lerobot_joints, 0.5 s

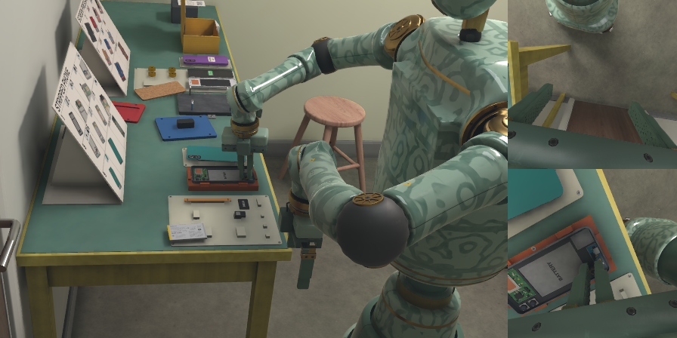R joints 45 60 -60 107 99 -105 -3, 385 -328 35, -10 -1 -99, -97 21 10, 8. L joints 91 37 -106 127 103 -93 121, 335 126 118, 0 1 -100, 0 100 1, 110. Torso joints 368. Base. Camera 581 1031 859, -14 -85 -51, -99 10 9
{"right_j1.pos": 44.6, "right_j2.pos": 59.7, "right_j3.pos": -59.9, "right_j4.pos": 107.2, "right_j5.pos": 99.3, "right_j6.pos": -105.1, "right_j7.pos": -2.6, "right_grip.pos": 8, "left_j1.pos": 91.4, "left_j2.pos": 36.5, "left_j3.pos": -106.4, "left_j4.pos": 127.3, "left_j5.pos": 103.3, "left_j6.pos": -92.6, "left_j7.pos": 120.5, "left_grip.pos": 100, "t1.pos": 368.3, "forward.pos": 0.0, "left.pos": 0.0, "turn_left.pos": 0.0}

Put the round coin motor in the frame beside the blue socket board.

{"right_j1.pos": 44.3, "right_j2.pos": 58.9, "right_j3.pos": -60.2, "right_j4.pos": 106.7, "right_j5.pos": 98.0, "right_j6.pos": -104.8, "right_j7.pos": -2.4, "right_grip.pos": 5, "left_j1.pos": 91.4, "left_j2.pos": 36.5, "left_j3.pos": -106.4, "left_j4.pos": 127.3, "left_j5.pos": 103.3, "left_j6.pos": -92.6, "left_j7.pos": 120.5, "left_grip.pos": 100, "t1.pos": 368.3, "forward.pos": 0.1, "left.pos": -0.1, "turn_left.pos": 0.0}
